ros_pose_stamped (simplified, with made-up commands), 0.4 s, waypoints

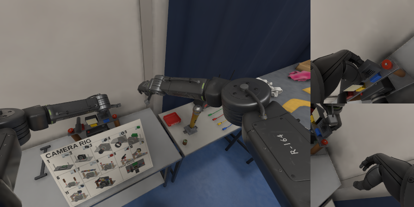R 659 123 1105, 36 0 -93, 55 81 21, 40, tips 13 13 105, 20 66 105, 5 66 106, -8 34 56, -18 33 50. L 589 368 991, -5 15 -99, -80 -59 -5, 13, tips 12 -26 104, 20 -51 105, 6 -51 105, -9 -36 47, -18 -35 43. Base. Camera 134 11 1556, 71 8 -70, 11 -99 0
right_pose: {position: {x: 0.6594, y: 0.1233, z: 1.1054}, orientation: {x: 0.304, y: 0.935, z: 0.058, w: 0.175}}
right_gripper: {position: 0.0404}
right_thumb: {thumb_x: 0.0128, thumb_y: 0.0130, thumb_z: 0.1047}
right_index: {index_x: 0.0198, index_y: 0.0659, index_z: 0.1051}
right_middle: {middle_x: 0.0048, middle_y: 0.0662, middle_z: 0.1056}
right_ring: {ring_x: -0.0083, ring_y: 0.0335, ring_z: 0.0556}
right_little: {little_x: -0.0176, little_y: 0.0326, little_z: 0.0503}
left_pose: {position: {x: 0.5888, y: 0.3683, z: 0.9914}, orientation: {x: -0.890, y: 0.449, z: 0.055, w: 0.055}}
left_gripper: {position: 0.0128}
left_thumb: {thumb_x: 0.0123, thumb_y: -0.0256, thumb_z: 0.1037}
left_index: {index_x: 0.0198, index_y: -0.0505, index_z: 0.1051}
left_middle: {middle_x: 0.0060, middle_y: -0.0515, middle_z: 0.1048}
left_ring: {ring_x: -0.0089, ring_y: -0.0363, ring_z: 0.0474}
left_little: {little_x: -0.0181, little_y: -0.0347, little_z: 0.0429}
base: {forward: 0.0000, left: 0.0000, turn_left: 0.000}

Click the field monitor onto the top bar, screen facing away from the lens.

right_pose: {position: {x: 0.6599, y: 0.1229, z: 1.1047}, orientation: {x: 0.304, y: 0.935, z: 0.057, w: 0.175}}
right_thumb: {thumb_x: 0.0128, thumb_y: 0.0133, thumb_z: 0.1046}
right_index: {index_x: 0.0206, index_y: 0.0660, index_z: 0.1051}
right_middle: {middle_x: 0.0048, middle_y: 0.0661, middle_z: 0.1056}
right_ring: {ring_x: -0.0083, ring_y: 0.0335, ring_z: 0.0555}
right_little: {little_x: -0.0174, little_y: 0.0326, little_z: 0.0504}
left_pose: {position: {x: 0.5882, y: 0.3679, z: 0.9761}, orientation: {x: -0.890, y: 0.450, z: 0.057, w: 0.054}}
left_gripper: {position: 0.0002}
left_thumb: {thumb_x: 0.0219, thumb_y: -0.0731, thumb_z: 0.0672}
left_index: {index_x: 0.0148, index_y: -0.0216, index_z: 0.0891}
left_middle: {middle_x: 0.0035, middle_y: -0.0255, middle_z: 0.0878}
left_ring: {ring_x: -0.0091, ring_y: -0.0365, ring_z: 0.0472}
left_little: {little_x: -0.0180, little_y: -0.0346, little_z: 0.0423}
base: {forward: 0.0000, left: 0.0001, turn_left: 0.000}
